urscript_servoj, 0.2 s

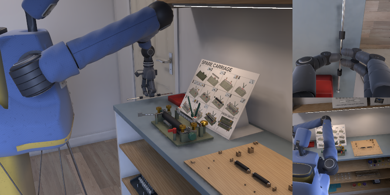R joints 111 -11 -105 93 -70 20 93, 596 329 35, -1 0 -100, -20 98 0, 0, tips 0 -12 158, 15 9 160, -15 9 160. Torso joints 587. Base. Camera 323 -1454 597, 13 94 -30, 99 -15 -5
servoj([1.9328, -0.2005, -1.8327, 1.6149, -1.2184, 0.3406, 1.6314])
rq_move(255)
set_thumb([0.000, -0.012, 0.158])
set_index([0.015, 0.009, 0.160])
set_middle([-0.015, 0.009, 0.160])
set_torso([0.587])
set_base([0.000, 0.000, 0.0000])

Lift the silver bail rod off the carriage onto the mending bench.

servoj([1.9133, -0.1993, -1.8432, 1.6221, -1.2059, 0.3126, 1.6344])
set_thumb([0.000, -0.007, 0.155])
set_index([0.015, 0.005, 0.158])
set_middle([-0.015, 0.005, 0.158])
set_base([0.000, 0.000, 0.0001])
